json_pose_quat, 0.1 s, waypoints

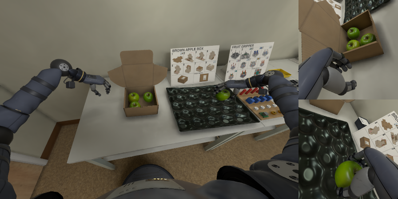R 516 -550 115, 5 6 -100, 64 76 8, 71, tips 15 6 125, 21 92 128, 4 92 126, -12 90 122, -28 91 108. L 573 219 170, 0 0 -100, -34 94 0, 30, tips 15 -24 125, 21 -69 125, 4 -70 125, -13 -71 122, -28 -72 109. Camera 127 -9 608, 64 -7 -77, -12 -99 0
{"right": {"position": [0.516, -0.550, 0.115], "rotation": [0.014, 0.342, 0.939, 0.038], "gripper": 0.071, "thumb": [0.015, 0.006, 0.125], "index": [0.021, 0.092, 0.128], "middle": [0.004, 0.092, 0.126], "ring": [-0.012, 0.090, 0.122], "little": [-0.028, 0.091, 0.108]}, "left": {"position": [0.573, 0.219, 0.170], "rotation": [0.001, -0.175, 0.985, -0.002], "gripper": 0.030, "thumb": [0.015, -0.024, 0.125], "index": [0.021, -0.069, 0.125], "middle": [0.004, -0.070, 0.125], "ring": [-0.013, -0.071, 0.122], "little": [-0.028, -0.072, 0.109]}}

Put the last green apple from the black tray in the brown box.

{"right": {"position": [0.516, -0.540, 0.162], "rotation": [0.017, 0.342, 0.938, 0.042], "gripper": 0.055, "thumb": [0.015, 0.022, 0.124], "index": [0.021, 0.090, 0.128], "middle": [0.005, 0.079, 0.124], "little": [-0.028, 0.092, 0.108]}, "left": {"position": [0.574, 0.220, 0.169], "rotation": [0.001, -0.172, 0.985, -0.002], "index": [0.021, -0.070, 0.125], "middle": [0.005, -0.070, 0.125], "little": [-0.029, -0.072, 0.109]}}
